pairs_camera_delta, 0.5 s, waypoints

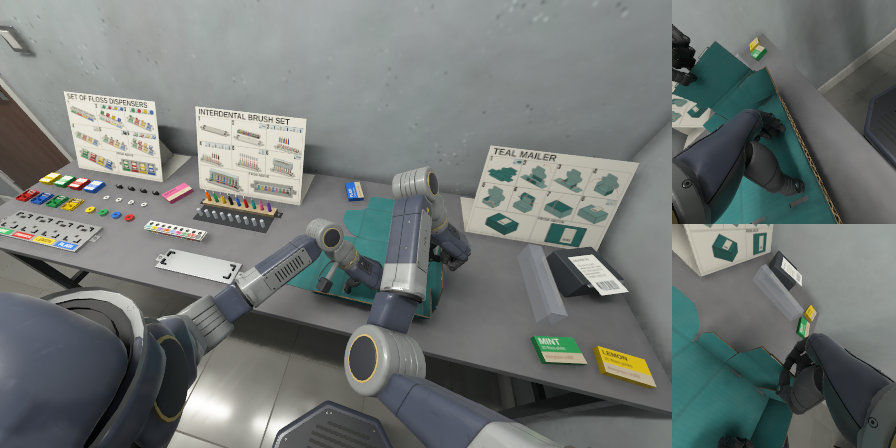R 248 97 615, -7 76 65, 98 16 -8, 0, tips 18 43 105, 18 58 107, 7 45 63, -10 43 56, -22 41 51. L 81 193 696, 1 66 75, -97 -18 17, 80, tips 15 2 124, 21 -94 125, 5 -93 124, -12 -95 122, -28 -96 107. Base. Camera 662, 0 -67 -74

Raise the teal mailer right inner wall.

R: position x=+50 y=+11 z=-5 rotation rx=+0.1 ry=-0.7 rz=+0.5 thumb thumb_x=+0 thumb_y=-4 thumb_z=+0 index index_x=+0 index_y=+4 index_z=+0 middle middle_x=+0 middle_y=+0 middle_z=+0 ring ring_x=+0 ring_y=+0 ring_z=+0 little little_x=+0 little_y=+0 little_z=+0 | L: position x=-2 y=+11 z=+11 rotation rx=-0.4 ry=-0.3 rz=+0.4 grip=-3 thumb thumb_x=+0 thumb_y=-2 thumb_z=+0 index index_x=+0 index_y=+1 index_z=+0 middle middle_x=+0 middle_y=+0 middle_z=+1 ring ring_x=+0 ring_y=+0 ring_z=+0 little little_x=+0 little_y=+0 little_z=+0 | base forward=+0 left=+0 turn_left=+0.0
